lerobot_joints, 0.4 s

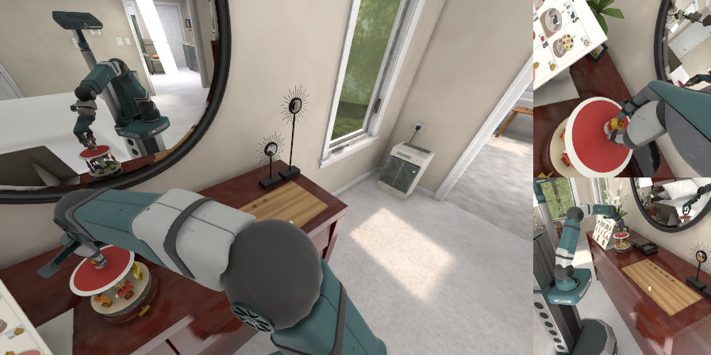R joints -67 26 80 37 0, 295 604 214, 0 0 -100, 39 92 0, 11, tips 14 29 125, 16 65 126, 6 45 69. Torso joints 489. Base. Camera 27 174 675, 80 0 -60, 0 -100 0
{"j1.pos": -67.4, "j2.pos": 25.9, "j3.pos": 79.7, "j4.pos": 37.2, "j5.pos": 0.2, "grip.pos": 12, "thumb_x.pos": 14.4, "thumb_y.pos": 28.6, "thumb_z.pos": 124.7, "index_x.pos": 15.7, "index_y.pos": 65.1, "index_z.pos": 125.9, "middle_x.pos": 6.3, "middle_y.pos": 44.5, "middle_z.pos": 69.3, "t1.pos": 489.4, "forward.pos": 0.0, "left.pos": 0.0, "turn_left.pos": 0.0}

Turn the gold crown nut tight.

{"j1.pos": -67.4, "j2.pos": 25.9, "j3.pos": 79.7, "j4.pos": 37.3, "j5.pos": 0.2, "grip.pos": 16, "thumb_x.pos": 4.5, "thumb_y.pos": 27.0, "thumb_z.pos": 124.0, "index_x.pos": 24.8, "index_y.pos": 66.7, "index_z.pos": 125.1, "middle_x.pos": 6.3, "middle_y.pos": 44.5, "middle_z.pos": 68.5, "t1.pos": 489.4, "forward.pos": 0.3, "left.pos": 0.1, "turn_left.pos": 0.0}
